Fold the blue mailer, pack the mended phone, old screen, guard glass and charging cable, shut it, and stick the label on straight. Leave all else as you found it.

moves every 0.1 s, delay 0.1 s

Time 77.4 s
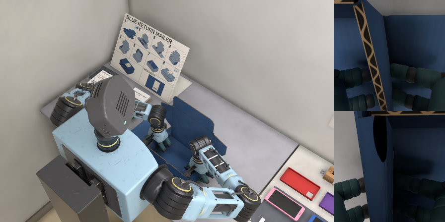C550 R534849454504600497427505568006t519489609i519511608m481511607r481489608e561777387 L489851495501600500427500569000t518505606i519493605m481495604r481507604e415780508

hold
Ri500497497m500498499
hold
hold
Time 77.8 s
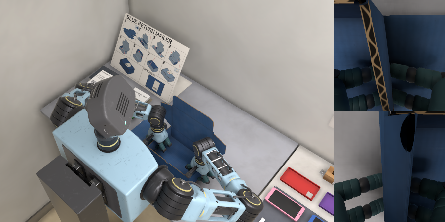C550 R534848454500600501427499568005t519490608i519511608m481512607r481489608e562777385 L489851495501600500427501569000t518505606i519493605m481495604r481507604e415780508

R500501501498500499500t500504497i500495495m500496497r500505497
R500502501497500497500i500494495m500495497
R500505501497500497500
R500507501497500498500m500495497
R499509501497500498500
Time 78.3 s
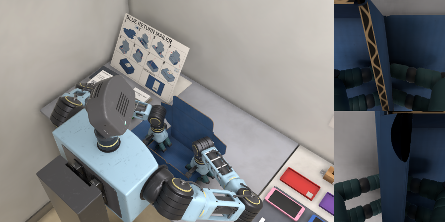C550 R534849454502600499427502568005t519490608i519511607m481511607r481490607e561777386 L489851495501600500427501569000t518505606i519493605m481495604r481507604e415780508

R499511501
R499511501
R499514501497500498500
R499515501i500495497m500496498r500505497
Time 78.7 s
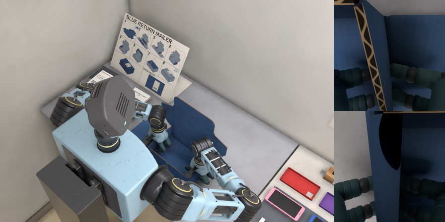C550 R534850454502600498427503568004t519490608i519511607m481511607r481490607e561777387 L489851495501600500427500569000t518505606i519493605m481495604r481507604e416780508

R499516501
hold
R499516501
hold
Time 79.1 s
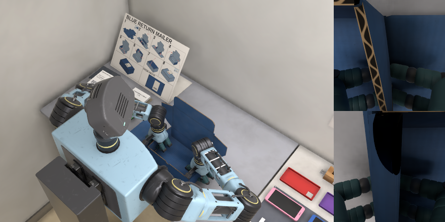C550 R534850454502600498427503568004t519491608i519511607m481511607r481490607e560778387 L489851495500600500427500568000t518505606i519493605m481495604r481507604e416780508

hold
Rt500502499i500497499m500498499r500503499
Ri500499499m500499499r500501499
Rt500501500i500499500m500500501
Ri500500501m500501501r500500501
Rt500500501
Ri500500501m500501501r500499501
Ri500501500
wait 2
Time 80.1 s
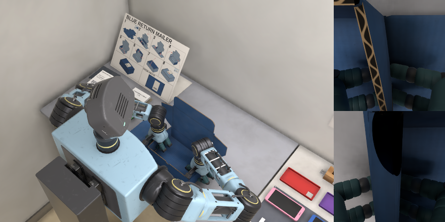C550 R534850454503600498426503568007t519490609i519513608m481513608r481489608e560778387 L489851495500600500427500568000t518505606i519493605m481495604r481507604e416780508

R499512501
R499508501498500499500m500501501
R499504501e500499504 L497510500
R498501501499500500500r500499500e501497503 L497509500499500501500
R498499501 L497508500498500502500
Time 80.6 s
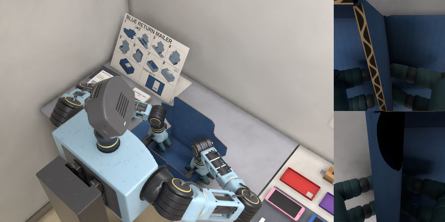C550 R534850454502600498426503568008t519490609i519513608m481514609r481489608e561777387 L489851495500600500427500569000t518505606i519493605m481495604r481507604e416780508

R498498501t500500499 L497506499498499502500
L497505499497499503500
L497504499
R499499501i500499500r500501500 L497504499498500502500i500515489m500515490r500485490
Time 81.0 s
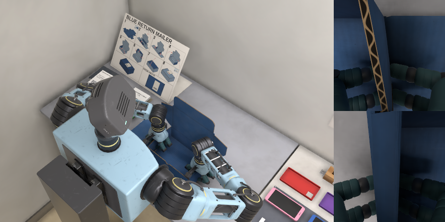C550 R534849454502600498426503568009t519489609i519514608m481514609r481488608e561777387 L489850495498600498427500568000t518505606i519493606m481494605r481507605e416779508

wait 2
Rt500501500
Lt500491493i500515488m500516488
hold
R498500500t500503498i500497498m500497498r500502498
